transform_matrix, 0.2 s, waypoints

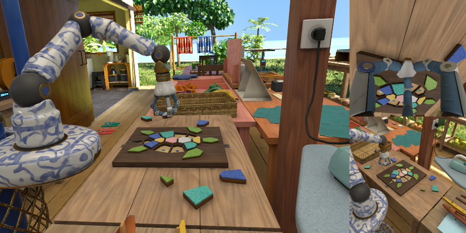R 448 267 61, 6 1 -100, 98 -20 6, 28, tips 0 -23 132, 19 11 132, -18 10 132. Base. Camera 578 -705 348, -10 95 -28, 100 9 -4
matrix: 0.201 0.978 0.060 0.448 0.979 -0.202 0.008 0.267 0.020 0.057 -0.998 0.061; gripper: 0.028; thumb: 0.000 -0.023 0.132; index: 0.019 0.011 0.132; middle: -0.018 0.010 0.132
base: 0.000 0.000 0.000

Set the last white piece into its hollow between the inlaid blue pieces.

matrix: 0.123 0.989 0.078 0.426 0.992 -0.123 -0.008 0.196 0.002 0.078 -0.997 0.060; gripper: 0.013; thumb: 0.000 -0.020 0.130; index: 0.014 0.008 0.129; middle: -0.013 0.008 0.129
